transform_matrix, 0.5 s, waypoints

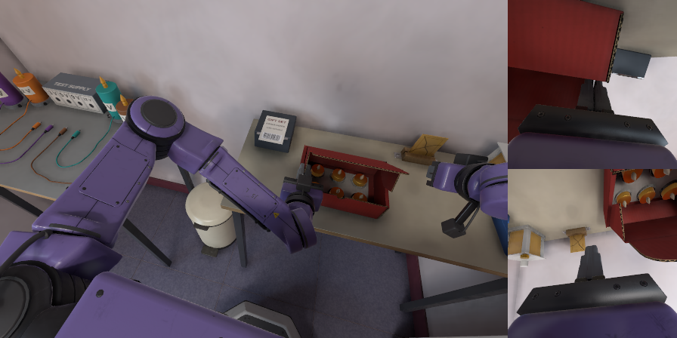R 528 -268 187, 70 2 -72, -6 100 -2, 0. L 521 4 92, 96 4 -27, -4 100 1, 6. Base. Camera 120 21 614, 56 18 -81, 30 -95 0
right matrix: -0.716 -0.055 0.696 0.528 -0.054 0.998 0.024 -0.268 -0.696 -0.021 -0.718 0.187; gripper: 0.000
left matrix: -0.273 -0.042 0.961 0.521 -0.005 0.999 0.042 0.004 -0.962 0.006 -0.273 0.092; gripper: 0.006
base: 0.000 0.000 0.000

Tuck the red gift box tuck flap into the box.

right matrix: -0.762 -0.170 0.625 0.518 -0.155 0.985 0.078 -0.189 -0.629 -0.037 -0.777 0.227
left matrix: -0.221 -0.032 0.975 0.520 0.010 0.999 0.036 0.005 -0.975 0.018 -0.221 0.085; gripper: 0.000
